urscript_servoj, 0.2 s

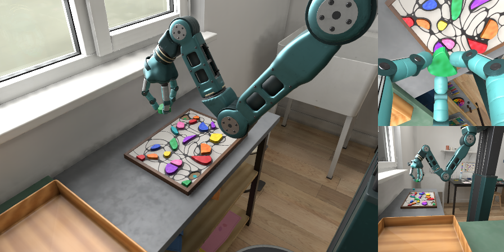R joints -2 25 123 16 -109 168, 487 44 1002, -1 1 -100, -91 -42 0, 26, tips 0 -21 153, 18 11 153, -19 11 152. Torso joints 693. Base. Camera -17 576 1447, 49 -65 -58, -80 -60 -1
servoj([-0.0365, 0.4290, 2.1415, 0.2721, -1.9052, 2.9281])
rq_move(210)
set_thumb([0.000, -0.021, 0.153])
set_index([0.018, 0.011, 0.153])
set_middle([-0.019, 0.011, 0.152])
set_torso([0.693])
set_base([0.000, 0.000, 0.0000])

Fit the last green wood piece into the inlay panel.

servoj([0.0784, 0.4646, 2.0667, 0.2624, -1.8661, 2.9143])
rq_move(234)
set_thumb([0.000, -0.017, 0.152])
set_index([0.014, 0.008, 0.151])
set_middle([-0.015, 0.008, 0.151])
set_base([0.000, 0.000, -0.0002])
